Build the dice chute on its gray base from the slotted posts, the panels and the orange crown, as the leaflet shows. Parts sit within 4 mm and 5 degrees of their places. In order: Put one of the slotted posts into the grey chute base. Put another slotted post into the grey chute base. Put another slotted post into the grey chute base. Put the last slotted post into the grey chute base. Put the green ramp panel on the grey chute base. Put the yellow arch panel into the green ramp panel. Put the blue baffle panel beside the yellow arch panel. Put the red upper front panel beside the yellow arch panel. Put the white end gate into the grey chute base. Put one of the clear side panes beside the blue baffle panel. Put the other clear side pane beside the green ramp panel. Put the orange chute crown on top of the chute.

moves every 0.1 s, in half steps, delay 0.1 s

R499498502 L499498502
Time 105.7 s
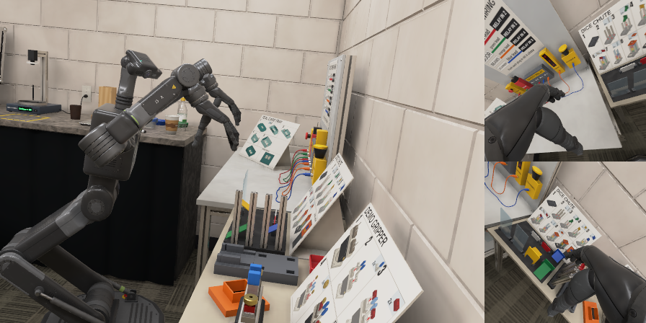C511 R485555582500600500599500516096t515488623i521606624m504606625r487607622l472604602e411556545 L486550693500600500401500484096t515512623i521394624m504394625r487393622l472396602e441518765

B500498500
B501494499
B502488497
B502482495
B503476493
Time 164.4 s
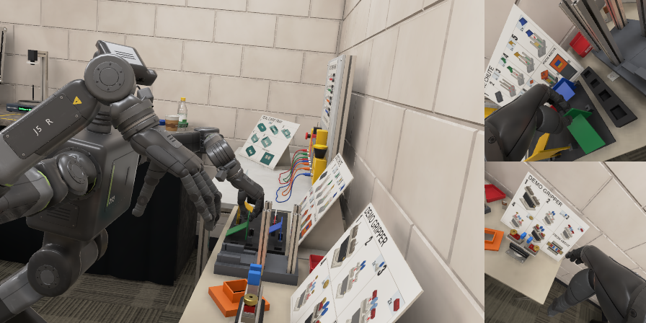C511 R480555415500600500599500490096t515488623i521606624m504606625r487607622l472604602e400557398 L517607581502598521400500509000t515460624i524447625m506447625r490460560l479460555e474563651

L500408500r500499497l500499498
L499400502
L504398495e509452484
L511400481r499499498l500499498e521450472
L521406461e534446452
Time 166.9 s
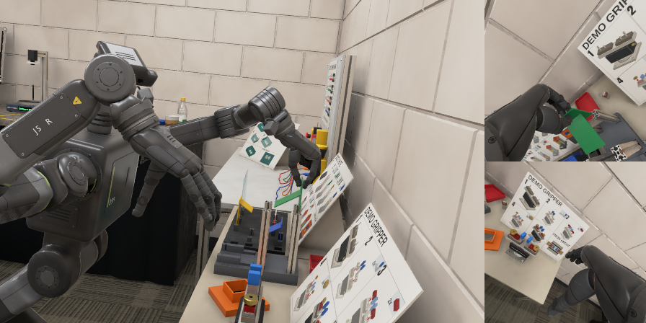C511 R480555415500600500599500490096t515488623i521606624m504606625r487607622l472604602e399556398 L547564525506598521401504513000t515460624i524447625m506447625r490457556l478459551e497538593

hold
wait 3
L497500503t502489496
L495504502502500501500e497492497
L495506502e498492495
Le499498497
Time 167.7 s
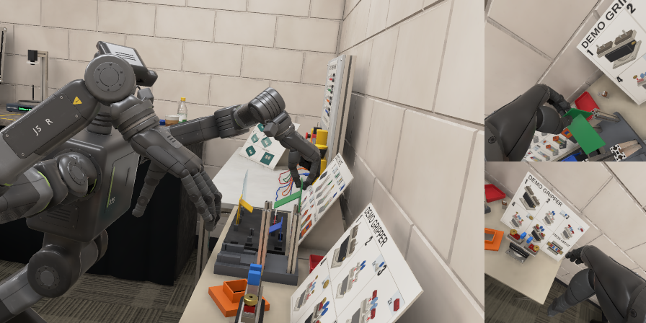C511 R480555415500600500599500490096t515488623i521606624m504606625r487607622l472604602e399556398 L546566525506598521401503512000t516460624i524447625m506447625r490457556l478459551e496537593

L497502501
L498504504
L498506504
L498506504
L497504501
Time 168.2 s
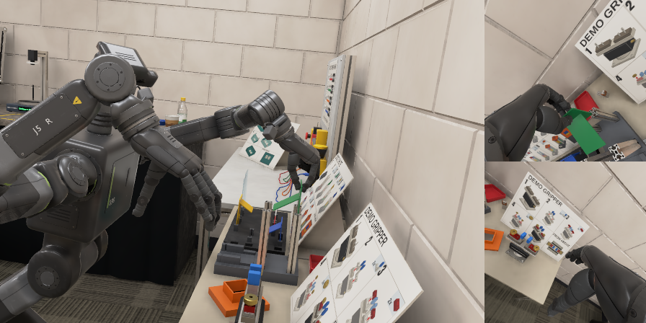C511 R480555415500600500599500490096t515488623i521606624m504606625r487607622l472604602e399556398 L546567525506598521401503513000t516460624i524447625m506447625r490457555l478459551e497538593

hold
hold
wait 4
L497498503
hold
hold
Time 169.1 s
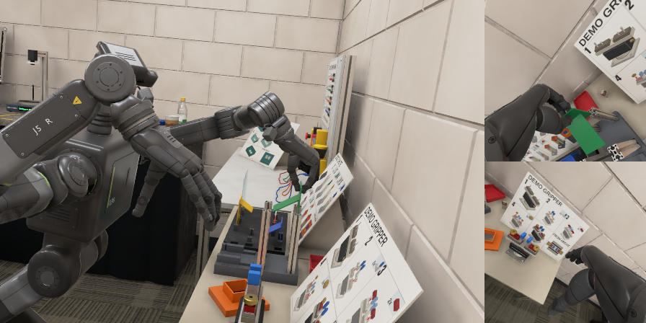C511 R480555415500600500599500490096t515488623i521606624m504606625r487607622l472604602e399556398 L546568525506598521401503513000t516460624i524447625m506447625r490457555l478459551e497538593

hold
L498508504i498507497
L498522504
L497544503
L497560501
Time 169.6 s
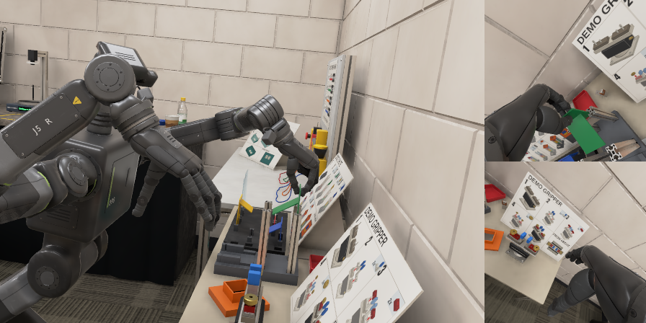C511 R480555415500600500599500490096t515488623i521606624m504606625r487607622l472604602e399556398 L546574525506598521401503513000t515461624i524447625m506447625r490457555l478459551e498541594

L498572504
L498576504e509536510
L498578504500502500500e508532508
L497576501
L497570501
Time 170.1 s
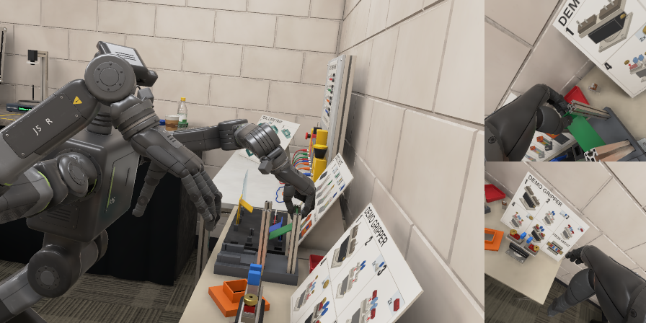C511 R480555415500600500599500490096t515488623i521606624m504606625r487607622l472604602e399556398 L546593525506597522401503513000t515461624i524447625m506447625r490457556l478459551e500550596

L497562501
L498544504
L498526504
L498510504
L497502501t502492497i499504498m500504498
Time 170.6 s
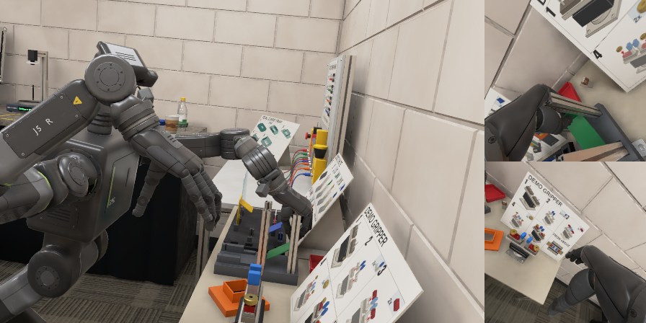C511 R480555415500600500599500490096t515488623i521606624m504606625r487607622l472604602e399556398 L546601526506597522401503513000t515461624i524447625m506447625r490457556l478459551e501555597

L499500502t501497499i500501499m500501499
Lt500501500i500499500m500499500
Lt500501500i500499500m500499500
Lt500502500i500498500m500498500
Lt500502500i500498500m500497500
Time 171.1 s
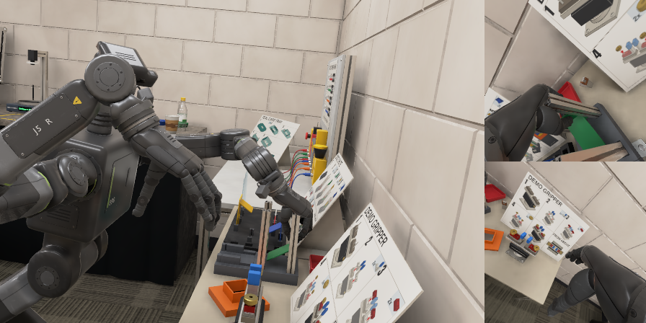C511 R480555415500600500599500490096t515488623i521606624m504606625r487607622l472604602e399556398 L546602526506597522401503513003t515463624i524446625m507445625r490457556l478459551e501556597

Lt500505500i500494500m500493500r500501501l500501501
Li500494500r500501502
Lt500503500r500502506l500501504
Lr500501504
Lr500502507l501501506
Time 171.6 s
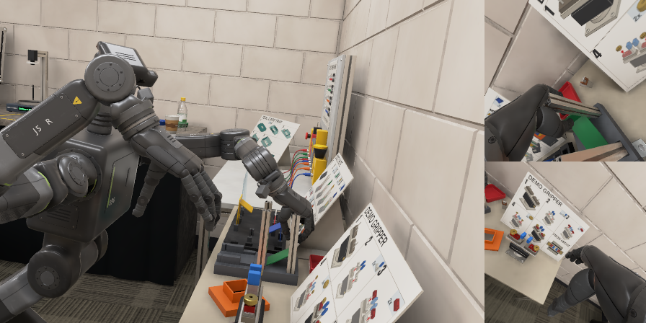C511 R480555415500600500599500490096t515488623i521606624m504606625r487607622l472604602e399556398 L546602526506597522401503513014t515468624i524439625m507438625r490459561l478460555e501556597

Lr500501505
Ll501501504
Lr500500502
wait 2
L497484503t500503500i500497500m500497500
L497466503
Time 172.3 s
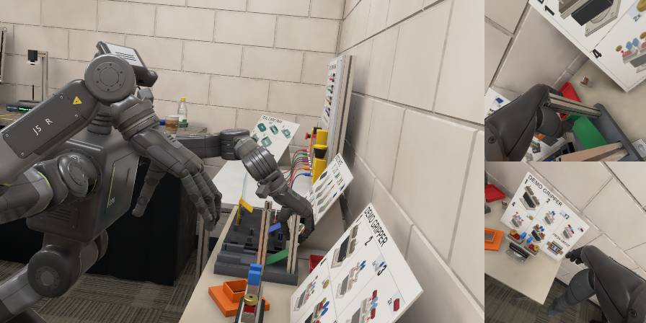C511 R480555415500600500599500490096t515488623i521606624m504606625r487607622l472604602e399556398 L546601526506597522401503513015t515468624i524438625m507438625r490460566l479461559e501555597

L497438501
L499418502e492454494
L499404502
L498402505
L492418514
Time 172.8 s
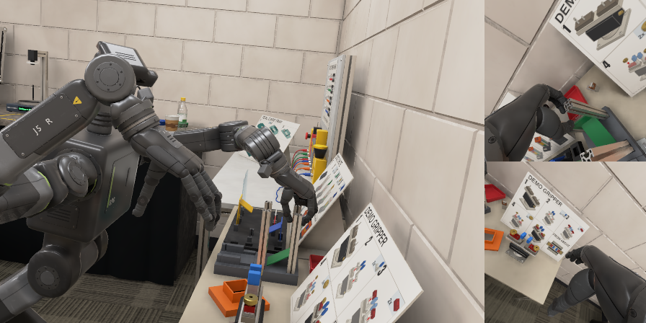C511 R480555415500600500599500490096t515488623i521606624m504606625r487607622l472604602e399556398 L546582526506597522401503513020t515471624i524436625m507436625r490460566l479461559e499545596

L485440528
L473470556
L463496580497500501500
L456512601e480510605
L452520608497498503500e471512610
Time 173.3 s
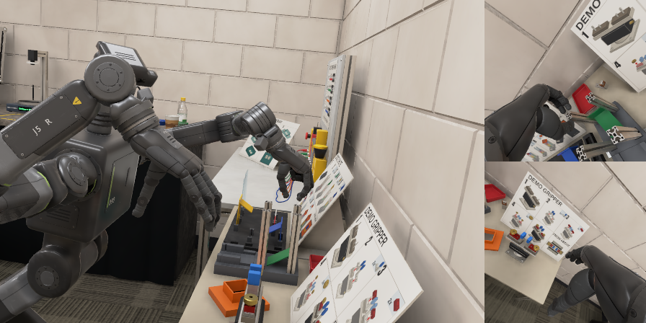C511 R480555415500600500599500490096t515488623i521606624m504606625r487607622l472604602e399556398 L540575537506598521401503514020t515471624i524436625m507436625r490460566l479461559e496544610

L450522609
L448522608
L448524608499500502500
L449524611498500504500
L448524613
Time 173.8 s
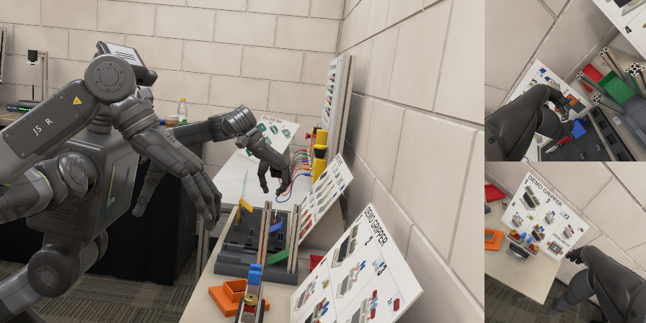C511 R480555415500600500599500490096t515488623i521606624m504606625r487607622l472604602e400556398 L529581564505598519401502513020t515471624i524436625m507436625r490460566l479461559e485550637

L450522609498500504500
L450524609e408528595
L450522609497498503500e396528588
L451522607e388532582
L454522600e388532566
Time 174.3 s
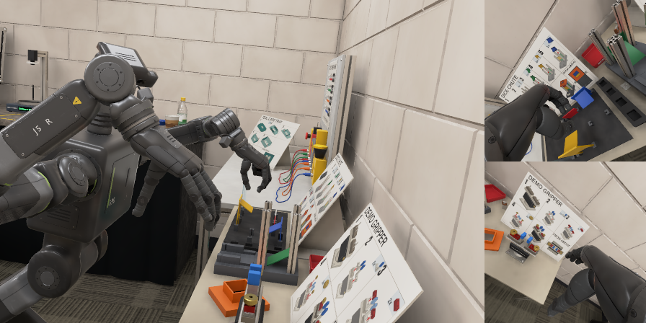C511 R480555415500600500599500490096t515488623i521606624m504606625r487607622l472604602e399556398 L516587590503599517401501512020t515471624i524436625m507436625r490460566l479461559e461557660

L465530581499500502500e405528548
L475534557e425520532
L487536529
L497528512
L501516503
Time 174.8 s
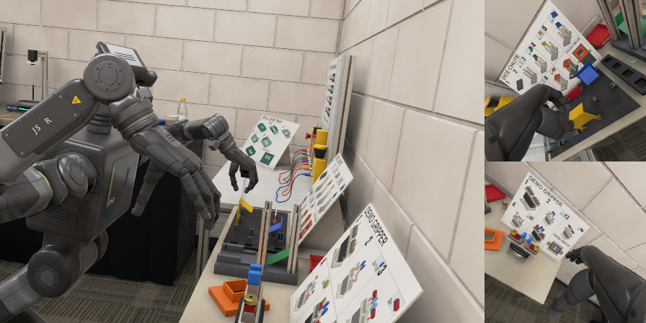C511 R480555415500600500599500490096t515488623i521606624m504606625r487607622l472604602e399556398 L509595605502599516401500512020t515471624i524436625m507436625r490460566l479461559e445562668

L502506501
hold
L500500500
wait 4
L503500499
hold
hold
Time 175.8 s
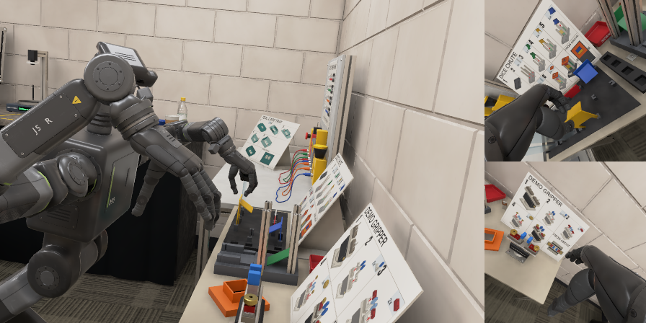C511 R480555415500600500599500490096t515488623i521606624m504606625r487607622l472604602e399556398 L510596605502599516401500512020t515471624i524436625m507436625r490460566l479461559e446563668

hold
L501506503
L502512501t500497500i500501500m500503500
L500520500t500498499i499500500m500501499
L500524500t500494499i499502500m500503499r500500499l500500499
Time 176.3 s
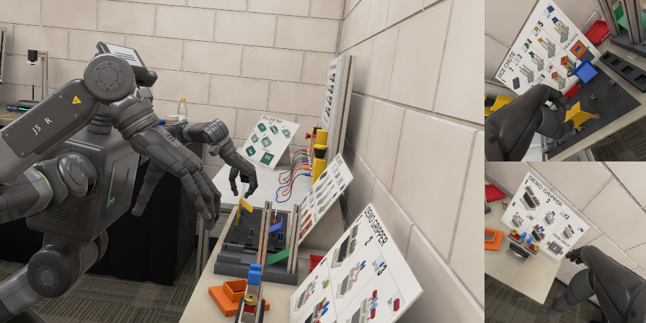C511 R480555415500600500599500490096t515488623i521606624m504606625r487607622l472604602e399556398 L510599605502599516401500512017t515469624i524436625m507437625r490460566l479461559e445563668

L500522500t500498500i500503500m500502500r500499500l500500501
L500516500t500499500i501500500m500501500r500499500l500499500
L500506500t500495499i500502499m500503499r500500498l500499498
Lt500502500i500499500m499500500r500501500l501500500
Lt500498500i500502500m500501500
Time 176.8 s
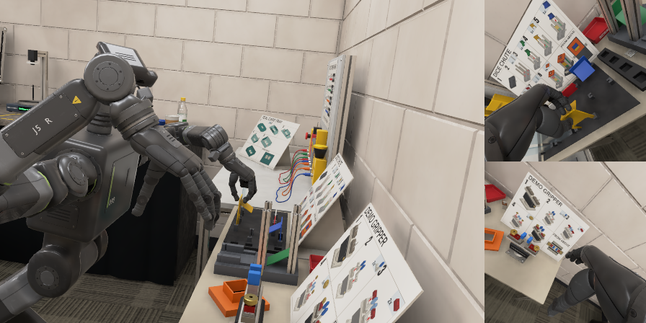C511 R480555415500600500599500490096t515488623i521606624m504606625r487607622l472604602e399556398 L510602605502599516401500512011t515465624i524439625m506440625r490460566l479461559e445564668

Lt500502501i500499501m500500501l500501501
Lt500498501i500503501m500504501
Lt500498501i500504501
Lt500496500i500505500m500505500
Lt500495500i500507500m500506500
Lt500495500i500507500m500506500
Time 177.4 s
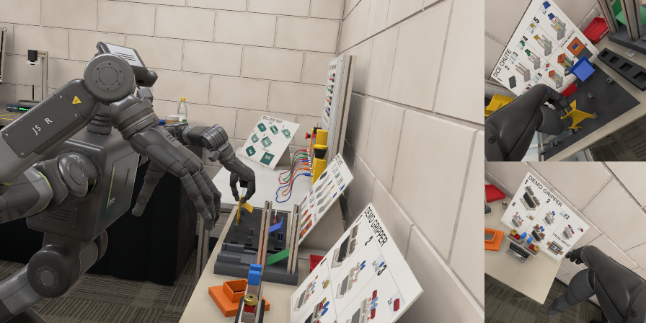C511 R480555415500600500599500490096t515488623i521606624m504606625r487607622l472604602e399556398 L510602605502599516401500512003t515462625i524444626m506445626r490460566l479461559e445564668

Lt499500500m500502500
Lt500496498i499502498m500502498r500499500
Lt501491496i499502498m500503497r500499498l501499498
Lt501487495i499502497m500504497r500500497
Lt501489496i499504498r500500497l501499497
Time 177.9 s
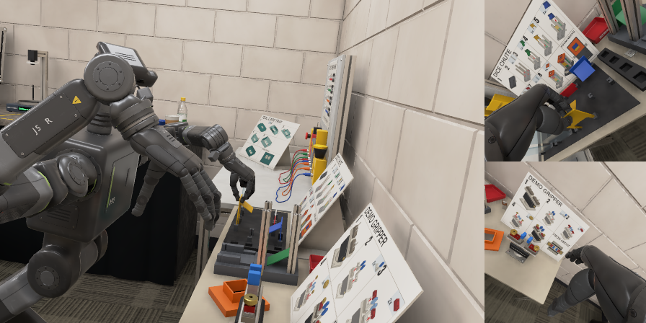C511 R480555415500600500599500490096t515488623i521606624m504606625r487607622l472604602e399556398 L510602605502599516401500512000t515461624i524446625m507447625r490460564l479461558e445564668

Lm499505498r500500497
Lr500500497l500500498
Lr500500497l500500498
Lr500500497l500500498
L502496501
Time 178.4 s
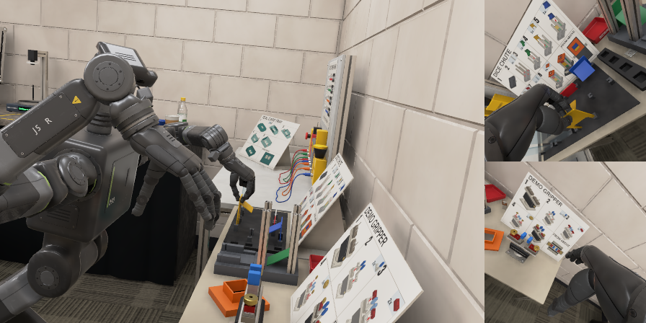C511 R480555415500600500599500490096t515488623i521606624m504606625r487607622l472604602e399556398 L510602605502599516401500512000t515461624i524447625m506447625r490460560l479460554e445564668

L502486501m500506497r500499497l500499498
L502472501
L501454494
L502442486r499499499l500499498
L508438462
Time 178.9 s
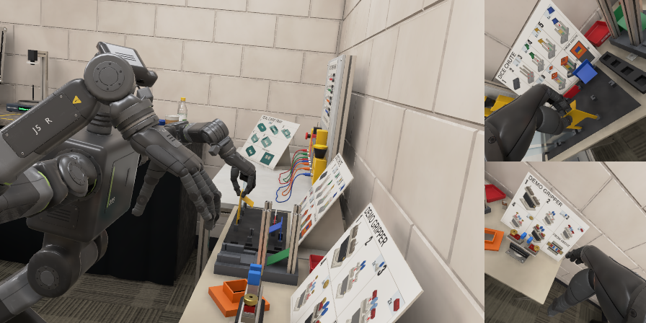C511 R480555415500600500599500490096t515488623i521606624m504606625r487607622l472604602e399556398 L510595604502599516401500512000t515461624i524447625m507447625r490459557l479459552e447562667

L516442439
L521444417500500500500r500498499
L522444409e596450440
L522438405499500497500
L520438406
